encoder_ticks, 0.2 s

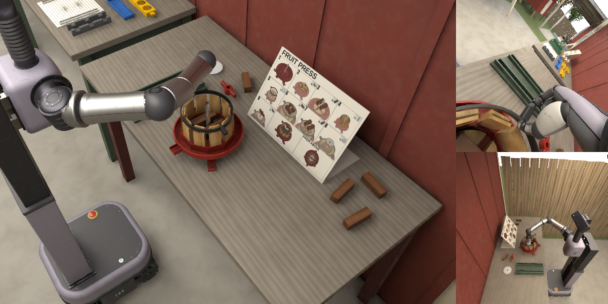R joints 105 46 65 86 -47 -59 -66, 514 -114 174, -1 -5 -100, 1 100 -5, 15, tips 12 20 105, 12 59 105, 5 38 53, -8 36 47. Torso joints 824. Base. Camera -82 -1151 1245, 38 52 -77, 81 -59 0
3240,2576,2783,3024,1516,1372,1297,15,12,20,105,12,59,105,5,38,53,-8,36,47,824,0,0,2048

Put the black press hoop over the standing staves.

3237,2574,2776,3025,1510,1378,1297,0,14,52,91,17,32,93,5,38,53,-8,36,47,824,0,0,2048
